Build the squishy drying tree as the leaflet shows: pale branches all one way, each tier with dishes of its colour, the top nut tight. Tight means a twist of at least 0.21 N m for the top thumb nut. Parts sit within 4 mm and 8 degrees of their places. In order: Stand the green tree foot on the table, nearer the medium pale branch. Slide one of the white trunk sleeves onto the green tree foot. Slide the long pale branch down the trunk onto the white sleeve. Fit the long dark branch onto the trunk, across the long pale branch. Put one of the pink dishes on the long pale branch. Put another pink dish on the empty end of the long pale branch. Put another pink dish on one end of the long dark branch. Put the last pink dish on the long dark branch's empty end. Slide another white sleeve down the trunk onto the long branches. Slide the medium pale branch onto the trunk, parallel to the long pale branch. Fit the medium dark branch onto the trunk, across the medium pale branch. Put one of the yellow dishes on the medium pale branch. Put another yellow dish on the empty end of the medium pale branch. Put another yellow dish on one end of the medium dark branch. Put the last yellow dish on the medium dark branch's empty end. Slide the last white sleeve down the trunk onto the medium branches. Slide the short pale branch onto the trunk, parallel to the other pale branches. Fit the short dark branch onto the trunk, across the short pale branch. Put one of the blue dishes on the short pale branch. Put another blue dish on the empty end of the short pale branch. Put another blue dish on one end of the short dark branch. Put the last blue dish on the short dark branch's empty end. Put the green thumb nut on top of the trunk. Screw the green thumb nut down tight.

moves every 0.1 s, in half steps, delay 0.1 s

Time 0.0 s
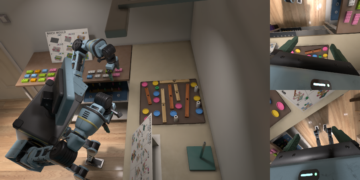C549 R436754410500600500469500405110e392714349 L430758518501600500530500595110e368722561

hold
R500496500 L500496500
R500484500e506504500 L500484500e499488502
R498468501e510500501 L498470499e499474502
R498458499e507488504 L500460500e499464502
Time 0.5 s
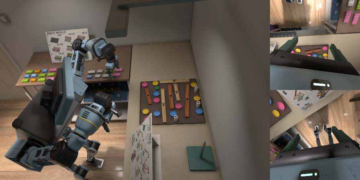C549 R436751411500600500469500405110e393715349 L430755518501600499531500595110e369721561

R500450500e504478507 L500450500e500460500
R500452500e502474507 L500452500501500498500e499462502
R500456500499500498500e500470506 L500456500e499462502
R500458500e499470504 L500458500e499462502
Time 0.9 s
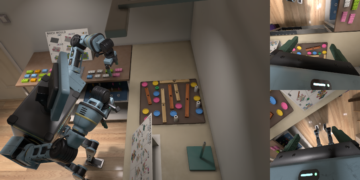C549 R435741411500600500469500405110e394711351 L430745518502600500530500595110e369713561

R500458500e498468506 L500458500e499462502
R500460500e496468505 L500460500e499464502
R500464500e497470503 L500464500e499466502
R500464500e497470503 L500466500e501466502
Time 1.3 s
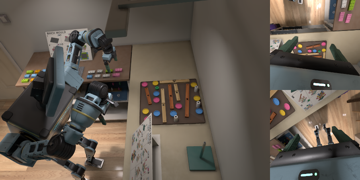C549 R435732410501600499469500405110e393704352 L430736518502600500531500595110e369704561

R499464502e496468505 L500464500e501464502
R500462500e496468505 L500462500e501462502
R500464500e496468505 L500462500e501460502
R502472501501500502500e497472503 L502470501e503462505
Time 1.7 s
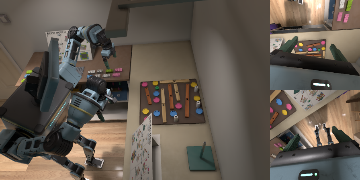C549 R435723411501600499469500405110e392697353 L430728518502600500531500595110e369696562

R502486499e499484502 L502484499499500502500e505474504
R502500499e502498501 L502498499
hold
R500498500
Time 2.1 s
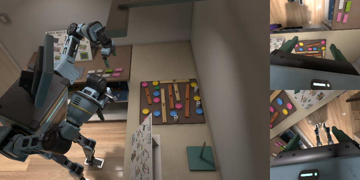C549 R436722410500600500469500405110e392693353 L430725518501600500530500595110e370691562

hold
hold
B502501500
B510503498
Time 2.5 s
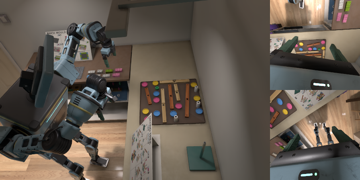C549 R436721411500600500469500405110e392693353 L430725518501600500531500595110e370691562

B521507495
B534511493
B545515491
B553517489
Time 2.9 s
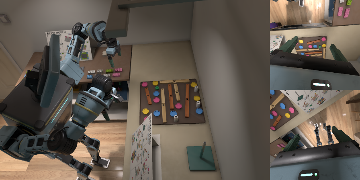C549 R446721409500600500467500406110e400693353 L442725516501600500532500595110e380691562

B557519488
B559519488
B558519489
L500500500 B554518489
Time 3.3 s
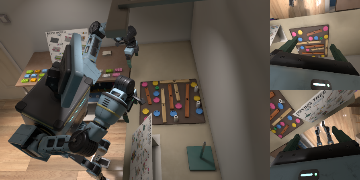C549 R472721404500600500464500407110e423693350 L472725512501600499535500594110e410691559

B546515490
B537512492
B525508495
B513504498
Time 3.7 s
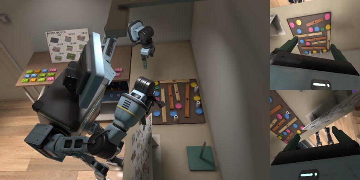C549 R492721400500600500461500408110e442693347 L495725507500600500538500593110e436691557

hold
hold
hold
hold
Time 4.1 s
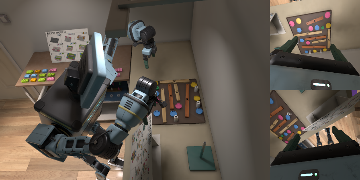C549 R493721400500600500461500408110e445693346 L496725507501600499538500592110e440691556

hold
hold
hold
hold
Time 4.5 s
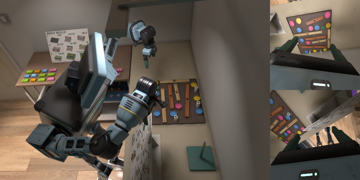C549 R493721400500600500461500408110e445693346 L496725507501600499538500592110e440691556

hold
L504502499500500498500
L508502500499500496500
L514504501497500493500
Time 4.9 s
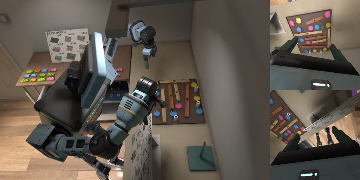C549 R493721400500600500461500408110e445693346 L497725507502600500538500592110e440691556

L520504500496500491500e497506504
L527506499495500487500e497506504
L533506499495500485500e497510505
L537508499493500482500e499512504
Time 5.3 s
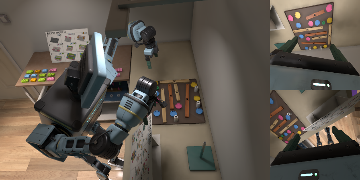C549 R493721400500600500461500408110e445693346 L502726507510599496538500593110e440692557

L543506499494502478500e499514506
L549504500493502474500e499516506
L553504499493502472500e499518506
L560502498494504470500e501520506
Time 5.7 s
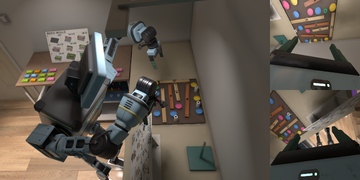C549 R493721400500600500461500408110e445693346 L512728507526596491538498592110e440695558

L564496497492506468500
L566494497493506466500
L568490495495508462500
L569484494496510460500
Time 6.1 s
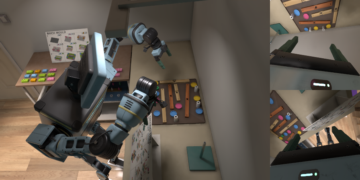C549 R493721400500600500461500408110e445693346 L526727506548586485541493591110e440700559

L569480490497512456500e505526505
L568474487497512454500e507530506
L565468483497514453500e507528504
L562462476500518451500e510526502
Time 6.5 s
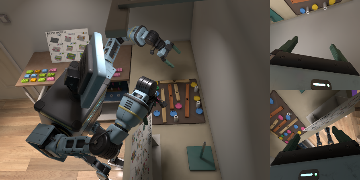C549 R493721400500600500461500408110e445693346 L541722504571566478545481587110e442706561

L557456471502520447500e512528500
L548450465505522446500e512528500
L539448459505524446500e515522497
L530444453507524444500e515520497
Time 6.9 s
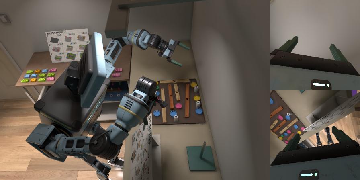C549 R493721400500600500461500408110e445693346 L552712498587536467547461579110e445712561

L519446445509526445500e519524496
L505446436510530443500e519522496
L490450429512534443500e519520496
L475458420513536444500e522516492
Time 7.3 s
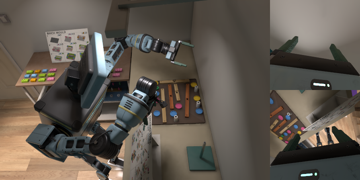C549 R493721400500600500461500408110e445693346 L555700485586502450540437566110e449717560

L466468416517536448500e526514491
L461480421517534455500e527512489
L463486429518528461500
L463496431519526467500
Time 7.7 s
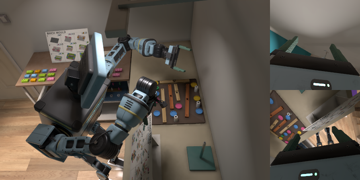C549 R493721400500600500461500408110e445693346 L548694468567481429527417548110e454720558

L461504433520526469500
L458512434524526470500e527502485
Re498498502 L458520434528526471500e526494485
L458530436530526473500e527496485
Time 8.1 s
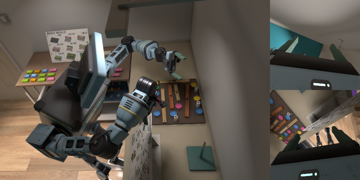C549 R493721400500600500461500408110e445693346 L539695453548480414513405529110e460722554

L459540441531526476500e527496487
L462548447533524476500
L462548454536522475500
L468558459539520477500
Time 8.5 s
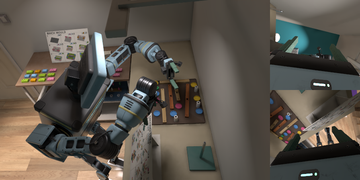C549 R493721400500600500461500408110e445694346 L531704441529496404497400504110e465721551

L474562466541518480500
L483566474541516480500
L489566482541512480500
L496564491543510480500e517480485
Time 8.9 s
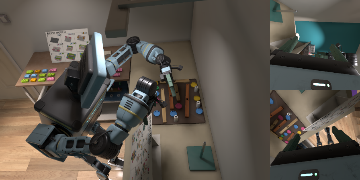C549 R493721400500600500461500408110e445693346 L526718433518521404480405475110e470719547

L500560498543508480500e517476485
L509556504541504480500e515480487
L516556509541500480500e515486487
L522544515539498479500e513482486
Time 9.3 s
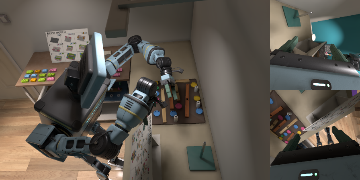C549 R493721400500600500461500408110e445694346 L527731433519548414465421449110e473715544

L525540519538498481500e509482486
L530534524537496481500e511482486
L533528527535494480500e509482487
L533520527533492480500e506480491
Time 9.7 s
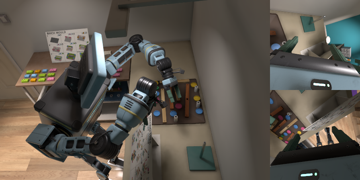C549 R493721400500600500461500408110e445694346 L533739437530566431457445429110e476712541

L533514529531492480500e506480489
L535508530527492479500e504480491
L535504530524490480500
L531500527522490482500
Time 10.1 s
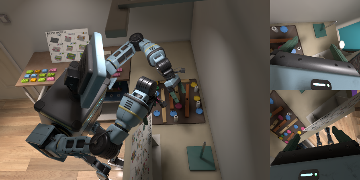C549 R493721400500600500461500408110e445693346 L540742444544573448455468416110e477707539

L530494524520490484500
L528492524517492485500
L526492524517492485500e502482492
L522492521515492487500
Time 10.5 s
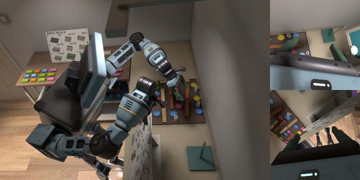C549 R493721400500600500461500408110e445693346 L546741449556574462458486410110e478705537

L519490516511494488500
L516492513508494489500
L512492511508496491500
L509494508505496495500
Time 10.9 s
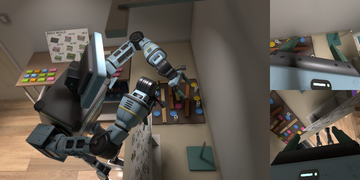C549 R493721400500600500461500408110e445693346 L550739452564572471462497407110e479703536

L507496506503498496500
hold
hold
hold
R497500485e493488486 L503502486502498500460
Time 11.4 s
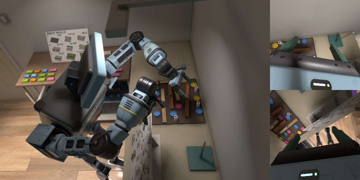C549 R493721400500600500461500408110e445693346 L551739453566571474463500407110e479703536

R492500468e482478468 L506504469502496500460
R484500440e467468442 L510508441500494498460e531474447
R476500418e454462425 L514514419500492498468
R467498403e441460417 L519516404500488498500
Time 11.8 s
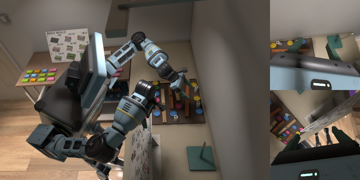C549 R492721393500600500461500408110e441689339 L553740447566571476466500406073e483700529

R459500398e440476414 L521522396500486498500
R453500399e438496412 L521522394499486496500
R447498401 L521522394499488496500
R442498405 L519524396499486496500
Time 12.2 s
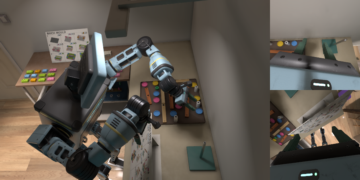C549 R483721371500600500461500408110e428684320 L557744425569570482475500403055e493695506

R439500408 L519526398499486496500
R439500418 L519528398499486494500e511518376
R444500432 L516530399499484494500e501520374
R453500448 L510528408499484494500
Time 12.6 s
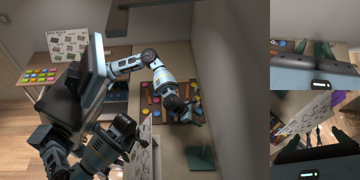C549 R470721352500600500461500408110e414688304 L561750402572568489485500401055e498699480

R463500462 L505530424499486494500
R476496477e469498483 L502522439499490494500
R488500487e483496493 L499520455501492496500
R495500495 L500512471501494496500
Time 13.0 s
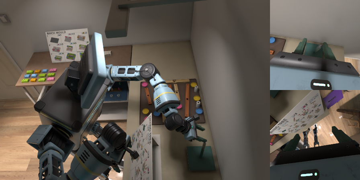C549 R462721343500600500461500408110e404690297 L563757384575566497496500400055e495705457

L499510485
hold
L500502500
L500500500
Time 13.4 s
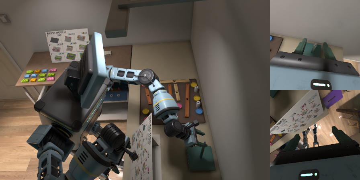C549 R461721342500600500461500408110e404690297 L562759380576564500499501400055e494708451

hold
hold
L501514496
L503530495498500500500
L509550494
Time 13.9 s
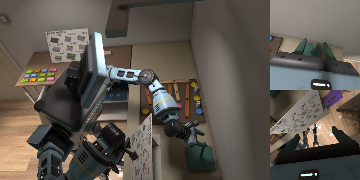C549 R461721342500600500461500408110e404690297 L562760380577564499499501400055e494708451

L513558495
L513556495
L513542498
L508526500
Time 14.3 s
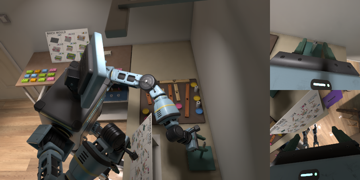C549 R461721342500600500461500408110e404690297 L565771379576564499499500400055e493716448

L504512499
L502504498
hold
hold
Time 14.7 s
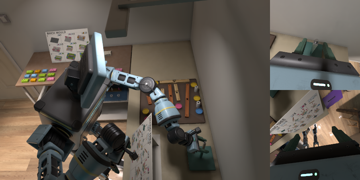C549 R461721342500600500461500408110e404690297 L566775379577564499499500400055e493719446

L500500500500500500460
L500500502500500500460
L500500500500500500460
L500500500500500500460
hold
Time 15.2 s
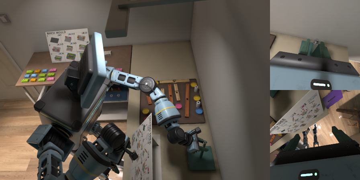C549 R461721342500600500461500408110e404690297 L566775379577564499499500400027e493719447

hold
hold
hold
L498486498
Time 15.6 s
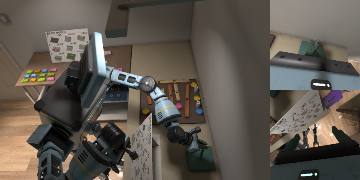C549 R461721342500600500461500408110e404690297 L566775379577564498499498400012e493719448

L498470498
L497444504
R496498501 L493418515
L483406545
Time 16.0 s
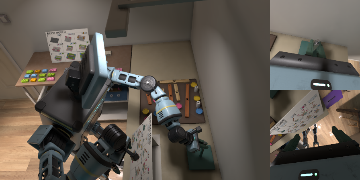C549 R462721342499600500461500408110e404690297 L566771379575566499498501400012e494717448

L466408577499498496500e519420589
L462426598e515426607
L463438605e509438608
L464452605e502456611
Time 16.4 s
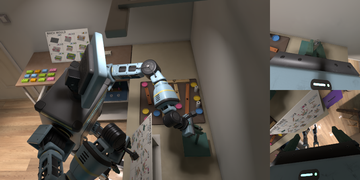C549 R461721342500600500461500408110e404690297 L560758396575566499499500400012e497703465

L465452603498498498500e497466607
L464456605e489470606
L464458607e482476611
L468458608499498496500e475484611
